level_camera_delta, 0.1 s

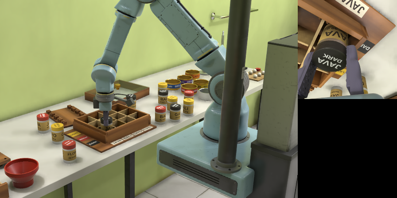R -148 612 1388, 0 100 0, 6 0 -100, 43. Base. Camera 1453, 1 35 94, 100 -1 0

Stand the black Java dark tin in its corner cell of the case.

R500510500500500500512 B500500500
